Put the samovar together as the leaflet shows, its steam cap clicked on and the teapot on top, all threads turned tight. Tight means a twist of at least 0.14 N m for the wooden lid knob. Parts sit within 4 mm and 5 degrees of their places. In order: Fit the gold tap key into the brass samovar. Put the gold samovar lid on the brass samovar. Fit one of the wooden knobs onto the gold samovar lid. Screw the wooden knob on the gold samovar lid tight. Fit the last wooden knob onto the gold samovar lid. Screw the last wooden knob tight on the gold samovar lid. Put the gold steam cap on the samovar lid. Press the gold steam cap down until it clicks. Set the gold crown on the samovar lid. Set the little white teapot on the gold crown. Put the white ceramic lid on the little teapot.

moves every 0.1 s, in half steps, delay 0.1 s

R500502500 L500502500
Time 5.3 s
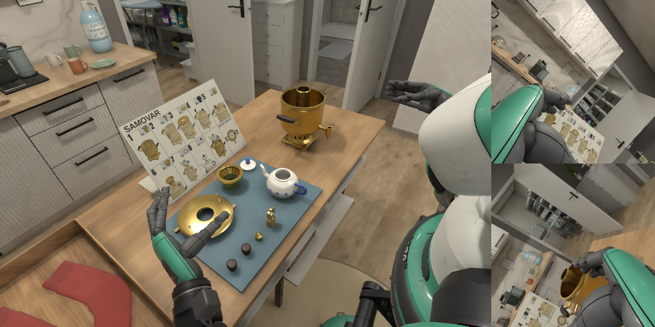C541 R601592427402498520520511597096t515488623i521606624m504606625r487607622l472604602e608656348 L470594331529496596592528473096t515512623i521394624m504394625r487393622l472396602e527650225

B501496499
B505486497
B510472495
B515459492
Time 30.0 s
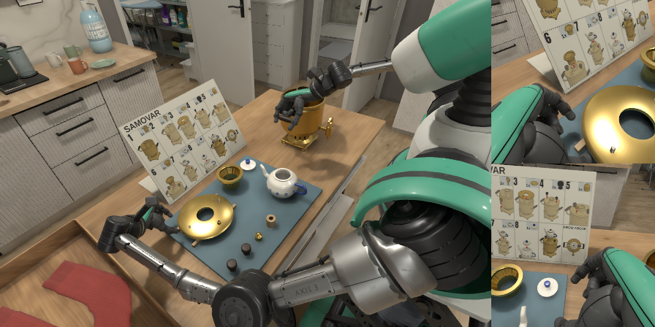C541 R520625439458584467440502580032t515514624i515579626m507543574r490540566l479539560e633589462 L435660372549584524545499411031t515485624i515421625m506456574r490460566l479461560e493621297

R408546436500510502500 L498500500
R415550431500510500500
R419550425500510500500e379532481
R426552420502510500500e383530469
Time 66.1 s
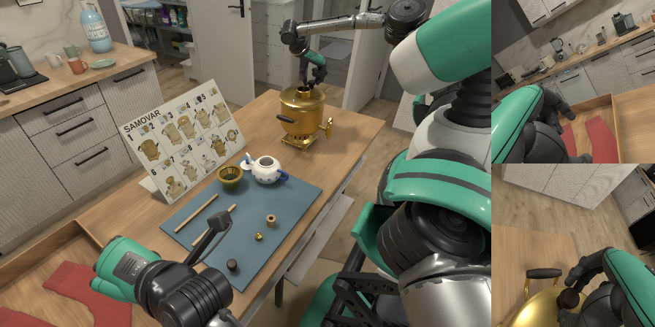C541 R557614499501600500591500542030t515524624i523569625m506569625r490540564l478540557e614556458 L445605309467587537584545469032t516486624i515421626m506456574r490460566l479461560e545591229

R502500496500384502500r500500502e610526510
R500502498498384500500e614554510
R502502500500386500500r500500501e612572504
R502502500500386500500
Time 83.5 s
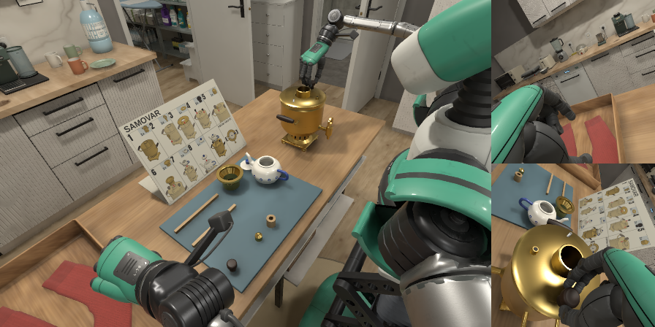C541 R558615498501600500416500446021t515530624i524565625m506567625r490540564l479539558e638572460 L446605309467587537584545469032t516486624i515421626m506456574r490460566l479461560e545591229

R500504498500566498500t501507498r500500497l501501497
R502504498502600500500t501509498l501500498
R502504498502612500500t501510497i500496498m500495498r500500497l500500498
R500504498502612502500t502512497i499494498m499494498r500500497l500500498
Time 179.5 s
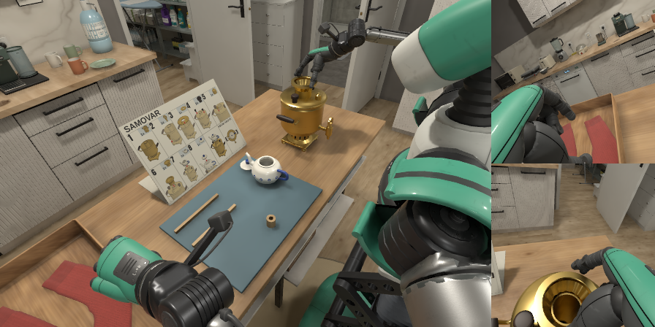C541 R548603486456589486471501596096t516489623i523601626m506605625r490542560l478541553e658580453 L445605309467587537584545469032t516486624i515421626m506456574r490460566l479461560e545590229

R463464466505506494500r500498504l501498505
R438488443507508491500t499500500r500499505
R421516425509508489500
R420536419511508489500l500500501e405468528
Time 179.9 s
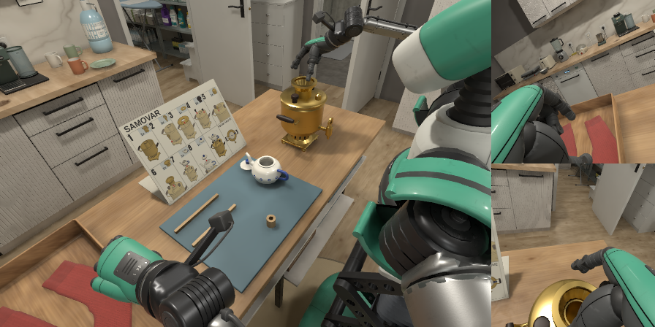C541 R539597478459591491475498597096t515488623i523601626m506606625r490540565l479539559e646576458 L446605309466587537584545469032t516486624i515421626m506456574r490460566l479461560e545590229

R426554416511508489500e401472524
R436562417511508491500e396476515
R447574416509508491500e394484509
R454580419509508489500
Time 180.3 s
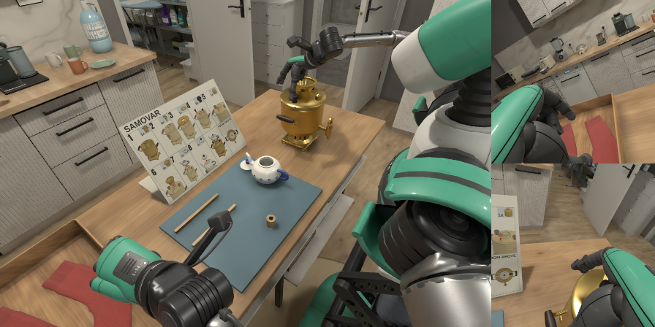C541 R525608461466594500480492598096t515488623i523601626m506606625r490540566l478539559e626571462 L445605309467587537584545469032t516486624i515421626m506456574r490460566l479461560e545590229

R458582417509508489500
R459582415511510489500
R457580415511510489500
R455580417509508489500e375514465
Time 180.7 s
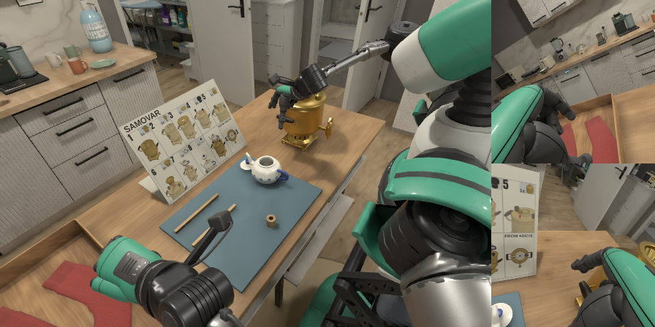C541 R517624445474596510486486598096t515488623i523601626m506606625r490540566l478539559e601573460 L445605309467587537584545469032t516486624i515421626m506456574r490460566l479461560e545590229

R456580423509508491500e384518456
R459580431509508491500e397526451
R471568455507506493500e428528460
R486556478e460522476
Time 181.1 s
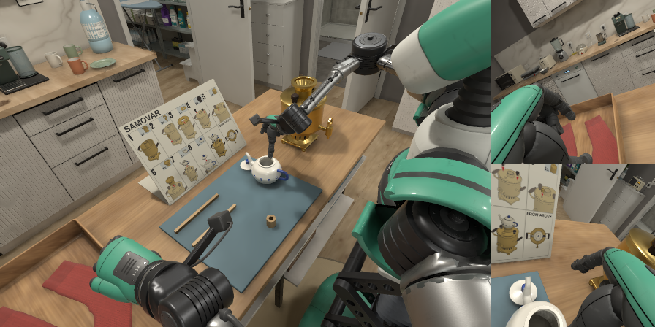C541 R509639430481597517490480598096t515488623i523601626m506606625r490540566l478539559e580579451 L445605309467587537584545469032t516486624i515421626m506456574r490460566l479461560e545590229

R496534496e489510493
R502514500500500500500e500502500
hold
hold
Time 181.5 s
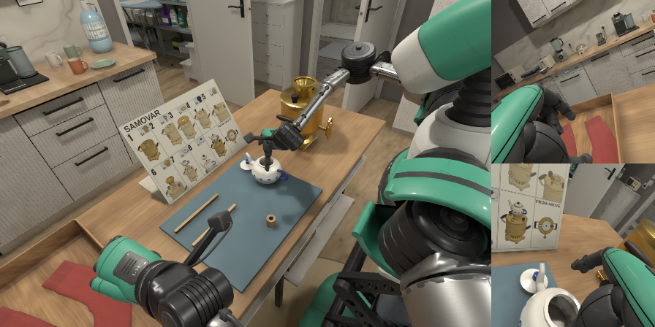C541 R508645429483597519491479597096t515488623i523601626m506606625r490540566l478539559e579581450 L445605309467587537584545469032t516486624i515421626m506456574r490460566l479461560e545590229

hold
Rt500499500i501506498
Rt500495498i500511496m500504499r500500503l501500501
R500502500t499487494i499518491m499511494r499505523l501499511
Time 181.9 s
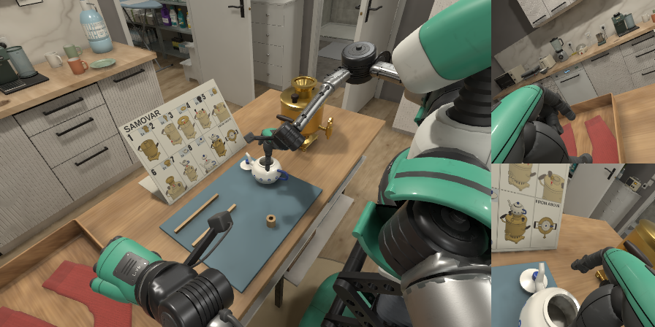C541 R508645429483597519491480597096t515487623i523603625m506606625r490540566l478539559e579581450 L445605309467587537584545469032t516486624i515421626m506456574r490460566l479461560e545590229

Rt499481488i498521486m499517489r497536546l498513536
Rt501481486i498518486m498516487r496576539l493552543
Ri499512489m499511491r498578516l487582515
Rt500494494m499509493r501551495l491568492
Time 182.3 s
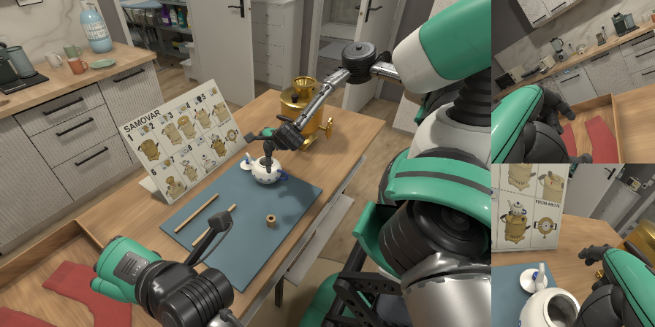C541 R508645429483597519491480597096t515467610i521626611m504624613r486592616l474568605e579581450 L445605309467587537584545469032t516486624i515421626m506456574r490460566l479461560e545590229

Rt497498498i500502497l497537479
Rt499499499r501511494l502512489
R500508500t501504504i500493506m500494505r500500502l504498502
R500524502t502510508i500488510m500488510r500497504l503496505
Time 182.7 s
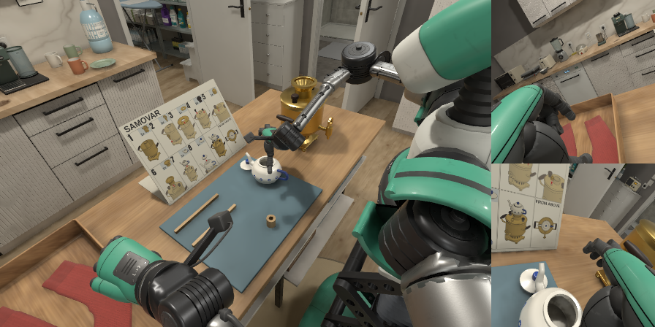C541 R508645429483597519491480597096t514464607i521629607m504630609r488628606l469623586e579581450 L445605309467587537584545469032t516486624i515421626m506456574r490460566l479461560e545590229

R500540502t501508507i500499501m500499500r500496504l501498503
R500550502500500498500t500507504i500497501m500498500r500495504l500497502
R500554500t500499500i500496503m500496503r500497502l501497503
R500554500t500500499i500495504m500496504r500496503
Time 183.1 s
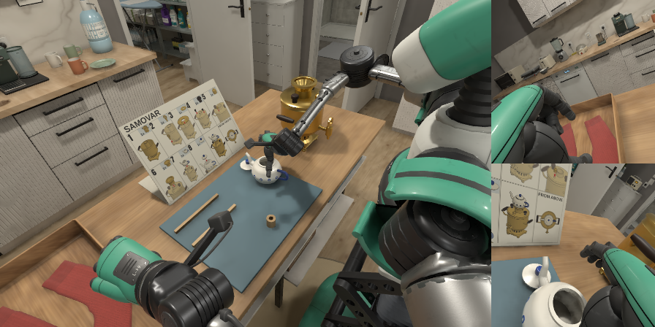C541 R508653429484597519491480597096t515473614i521623613m504624613r488622612l472616593e578586449 L445605309467587537584545469032t516486624i515421626m506456574r490460566l479461560e545590229

R500552500t500501500i500496503m500496503e494514495
R500546500t500503501m500498501
R500534500t500502501i500495503m500495503r500495503l500496503
R500520500m500495503r500495503l500495504
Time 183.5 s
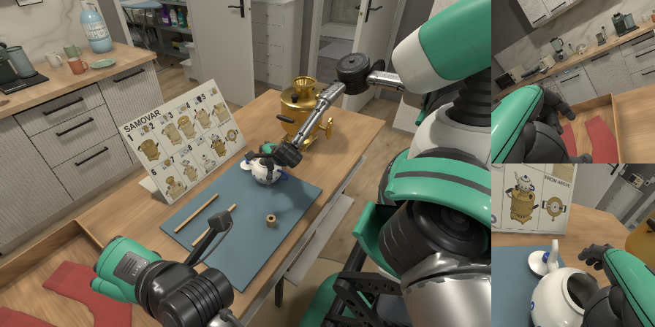C541 R508662429484597519490479597096t515474615i521618617m504619617r488619614l472616594e576590447 L445605309467587537584545469032t516486624i515421626m506456574r490460566l479461560e545590229

R500508500i500496503m500496503r500495503l500495504
Rt500501501i500496503m500496503r500496503l500495504
Rt500503503i500496503m500496503r500496503l500495504
Rt500504503i500495503m500495503r500496503
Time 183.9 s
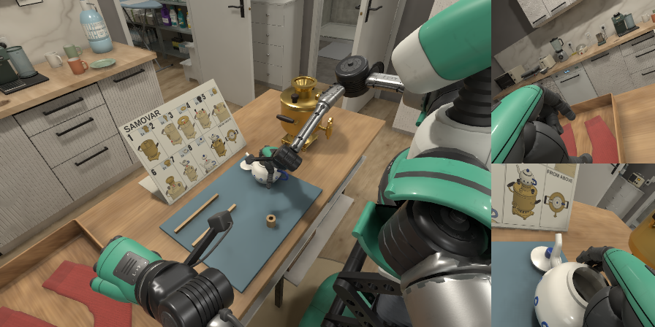C541 R508664429484597519490480597096t515475616i521612621m504613621r488613618l472609599e576590447 L445605309467587537584545469032t516486624i515421626m506456574r490460566l479461560e545590229

Rt500505503i500494503m500495503r500495503l500494504
Rt500505502i500493503m500495502r500494502l500495503
Rt500505503i500499501m500495502r500494501
Rt500505503m500495501r500495500l500497502
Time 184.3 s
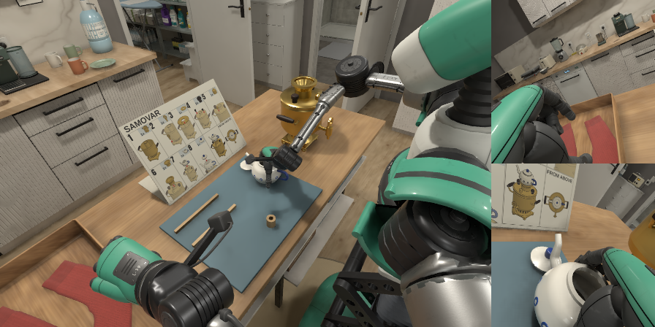C541 R508663429483597519491479597096t515481619i521607624m504607625r488606622l472602603e576590447 L445605309467587537584545469032t516486624i515421626m506456574r490460566l479461560e545590229

Rt500505503m500496501r500495500l500497502
Rt500506503m500495500r500495500l500497502
Rt500502501r499495500l500496502
Rt500508503i500495502m500500499r499499500l500501500
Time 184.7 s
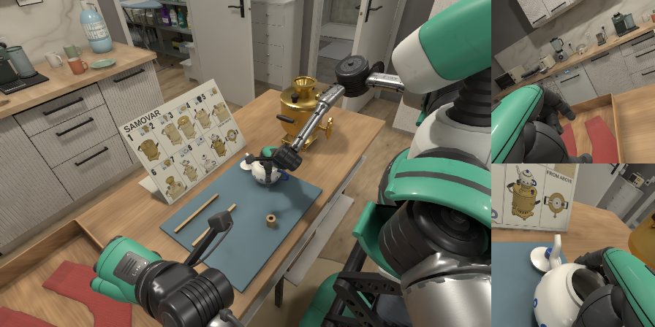C541 R508663429483597519490480597096t515483621i521609623m504603626r488600621l472598605e576590447 L445605309467587537584545469032t516486624i515421626m506456574r490460566l479461560e545590229

Rt500516504i500491503m500498500
Rt500525506i499487504m500496501r501500500
Rt500526505i499486504m500493501r501497501
Rt500524505r501496501
Rr500495501
Rm500492501
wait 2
R500504502
R502486502500498500500t499523505i500489503
R502464504500496500500
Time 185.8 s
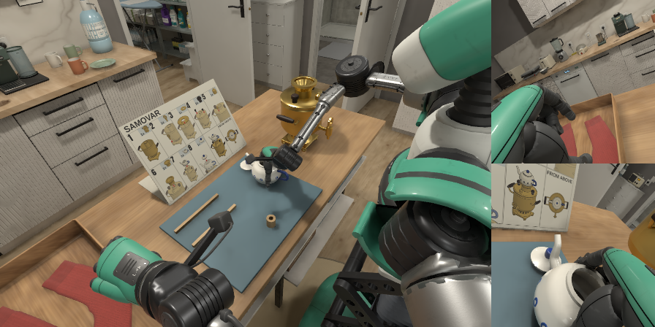C541 R508663429483597519490480597096t515486623i521605624m504603626r487600622l472598606e577590448 L445605309467587537584545469032t516486624i515421626m506456574r490460566l479461560e545590229

R505436509500484500500
R510418515500472500500e551436536
R519412526500464500500e578428546
R525412533500460500500e596434546
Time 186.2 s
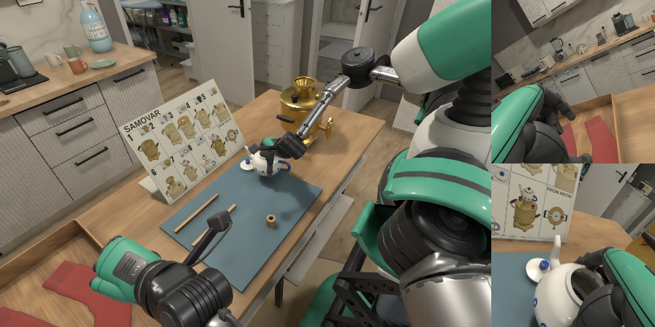C541 R509650431481597516477480595096t515486622i521605624m504603626r487600622l472598605e586580454 L445605309467587537584545469032t516486624i515421626m506456574r490460566l479461560e545590229

R528416539500460500500e608446542
R528416541500460500500e619452535
R528418541500460500500
R528416539500460500500
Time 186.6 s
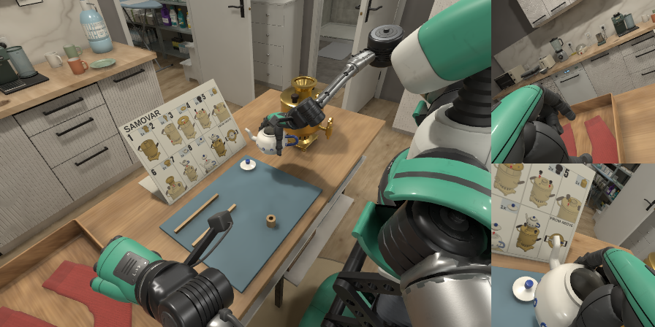C541 R514632439478597509451480585096t515487623i521605624m504603626r487600622l472598605e609571461 L445605309467587537584545469032t516486624i515421626m506456574r490460566l479461560e545590229

R528418539500460500500
R528416541500460500500t499522504i499491502r502495501
R528418543500460500500
R530420543500460500500
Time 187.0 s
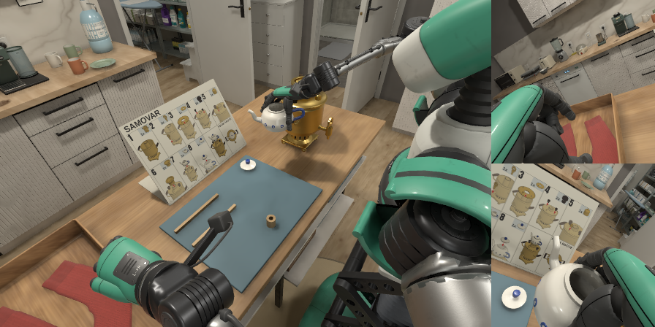C541 R520615447476597502430481568096t515487623i521604625m504603626r487600622l472598605e631570461 L445605309467587537584545469032t516486624i515421626m506456574r490460566l479461560e545590229

R533424548502460500500
R537428552502460500500
R542436557500460500500
R546444561500458500500
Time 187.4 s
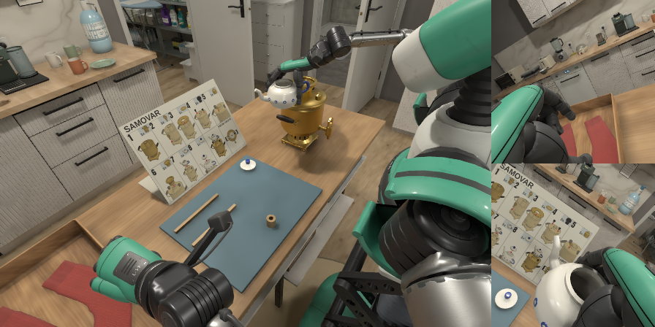C541 R526600456475597496414480546096t515488623i521603625m504604626r488600622l472598605e645573459 L445605309467587537584545469032t516486624i515421626m506456574r490460566l479461560e545590229

R549454568500458500500
R551462572500458500500
R555476574500458500500
R555486574500458500500
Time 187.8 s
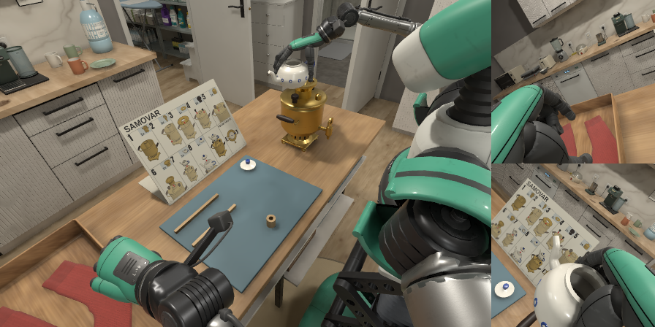C541 R536591470477597488404480520096t515488623i521603625m504604626r488600622l472598605e650575457 L445605309467587537584545469032t516486624i515421626m506456574r490460566l479461560e545590229

R553502570500462500500
R546514563500464500500
R530530541500474498500i499493502m500490501
R514534520502484500500
